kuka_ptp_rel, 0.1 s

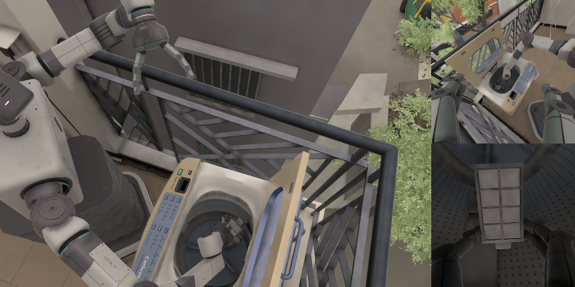R joints 77 70 -120 83 -64 1 63, 572 -427 649, 58 19 -79, -26 96 4, 63, tips 0 -42 145, 12 38 146, -12 38 147. L joints 103 10 -43 73 -74 90 -125, 483 -112 1364, -8 -79 -61, -96 22 -15, 126, tips 0 75 145, 12 -74 147, -12 -74 147. Torso joints 215. Camera 397 -613 2001, 18 39 -90, 90 -43 0

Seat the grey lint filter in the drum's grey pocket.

R: PTP_REL {A1 3.14, A2 -0.49, A3 -3.39, A4 -0.20, A5 1.74, A6 -0.78, A7 3.02}
R: GRIP(48.8)
